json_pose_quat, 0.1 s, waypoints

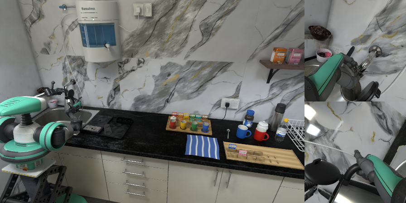R 784 106 152, 74 66 16, 66 -75 3, 0, tips 55 100 78, 22 36 62, 5 39 54, -12 39 53, -29 45 64. L 766 196 250, 72 -54 -44, -59 -81 2, 17, tips 14 -31 123, 24 -64 126, 5 -61 124, -10 -43 56, -22 -42 51. Base. Camera -787 -1073 1010, 88 18 -45, 20 -98 -1
{"right": {"position": [0.784, 0.106, 0.152], "rotation": [0.260, -0.600, -0.241, -0.717], "gripper": 0.000, "thumb": [0.055, 0.100, 0.078], "index": [0.022, 0.036, 0.062], "middle": [0.005, 0.039, 0.054], "ring": [-0.012, 0.039, 0.053], "little": [-0.029, 0.045, 0.064]}, "left": {"position": [0.766, 0.196, 0.250], "rotation": [0.173, 0.808, -0.258, 0.501], "gripper": 0.017, "thumb": [0.014, -0.031, 0.123], "index": [0.024, -0.064, 0.126], "middle": [0.005, -0.061, 0.124], "ring": [-0.010, -0.043, 0.056], "little": [-0.022, -0.042, 0.051]}, "base": [0.000, 0.000, 0.000]}

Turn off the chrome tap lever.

{"right": {"position": [0.783, 0.106, 0.156], "rotation": [0.272, -0.601, -0.226, -0.716], "thumb": [0.054, 0.100, 0.078], "index": [0.023, 0.040, 0.059], "middle": [0.005, 0.043, 0.053], "ring": [-0.012, 0.041, 0.051], "little": [-0.029, 0.046, 0.065]}, "left": {"position": [0.766, 0.195, 0.257], "rotation": [0.113, 0.826, -0.176, 0.524], "gripper": 0.002, "thumb": [0.025, -0.067, 0.106], "index": [0.019, -0.033, 0.111], "middle": [0.006, -0.054, 0.122], "little": [-0.021, -0.042, 0.051]}}
